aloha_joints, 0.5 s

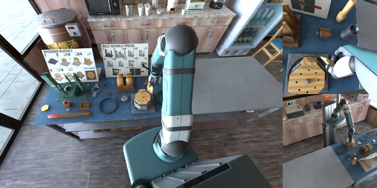R joints 15 31 112 37 40, 489 -84 154, -35 49 -80, 46 -65 -60, 4, tips 19 56 117, 22 73 100, 5 76 105. Torso joints 654. Base. Head -19 56. Camera 8 149 835, 53 -19 -83, -33 -94 0
[0.269, 0.545, 1.947, 0.649, 0.690, 0.04, 0.019, 0.056, 0.117, 0.022, 0.073, 0.100, 0.005, 0.076, 0.105, 0.654, 0.000, 0.000, 0.000, -0.337, 0.970]

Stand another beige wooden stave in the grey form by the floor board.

[0.250, 0.635, 1.959, 0.547, 0.708, 0.00, 0.020, 0.064, 0.113, 0.022, 0.071, 0.100, 0.005, 0.074, 0.105, 0.654, 0.000, 0.000, 0.000, -0.336, 0.971]
